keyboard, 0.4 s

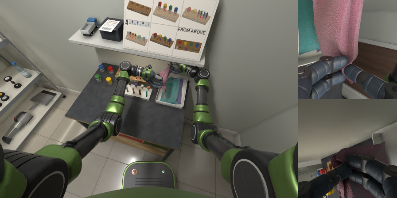R 155 621 665, -55 57 61, 52 81 -28, 0, tips 0 -3 141, 12 7 145, -12 8 145. L 77 619 501, 75 64 -17, 62 -77 -17, 0, tips 0 5 141, 12 -7 145, -12 -8 145. Base. Head 0 57. Camera 787, 0 84 54, 100 0 0

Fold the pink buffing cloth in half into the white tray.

R> d2 r1 w5 L> d1 w5
